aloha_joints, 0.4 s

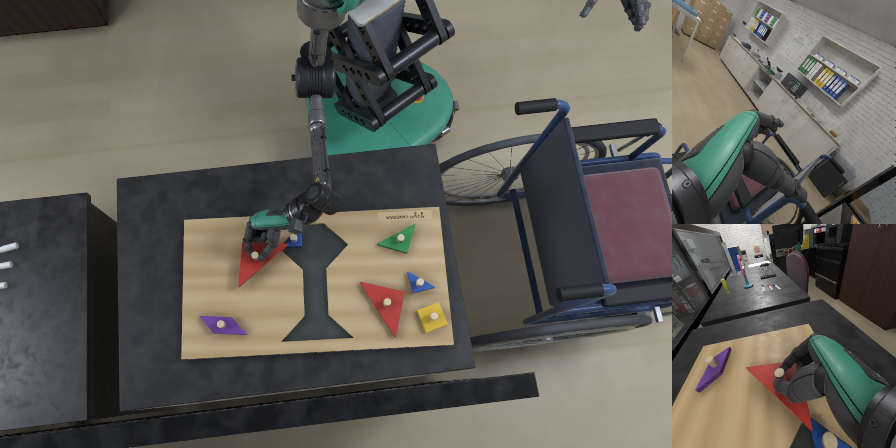R joints 12 12 34 95 -45 -88 127, 342 -656 64, 32 -61 -72, -88 -47 1, 2, tips 15 35 125, 15 61 125, 7 44 65, -10 41 58, -21 40 52. L joints -19 20 25 144 53 -38 61, 446 243 291, 60 -77 -20, -80 -60 -10, 96, tips 15 12 123, 21 -106 124, 4 -106 125, -13 -107 122, -28 -104 102. Torso joints 235. Camera 690 -693 1354, -22 17 -96, 61 79 0
[-0.336, 0.345, 0.439, 2.512, 0.923, -0.671, 1.071, 1.00, 0.015, 0.012, 0.123, 0.021, -0.106, 0.124, 0.004, -0.106, 0.125, -0.013, -0.107, 0.122, -0.028, -0.104, 0.102, 0.217, 0.213, 0.587, 1.659, -0.791, -1.542, 2.219, 0.02, 0.015, 0.035, 0.125, 0.015, 0.061, 0.125, 0.007, 0.044, 0.065, -0.010, 0.041, 0.058, -0.021, 0.040, 0.052, 0.235]

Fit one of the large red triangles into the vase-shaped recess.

[-0.336, 0.345, 0.439, 2.512, 0.923, -0.671, 1.072, 1.00, 0.015, 0.012, 0.123, 0.021, -0.106, 0.124, 0.004, -0.106, 0.125, -0.013, -0.107, 0.122, -0.028, -0.104, 0.102, 0.128, 0.238, 0.574, 1.729, -0.619, -1.341, 2.045, 0.00, 0.017, 0.045, 0.122, 0.016, 0.052, 0.122, 0.007, 0.045, 0.063, -0.011, 0.042, 0.056, -0.021, 0.041, 0.051, 0.235]
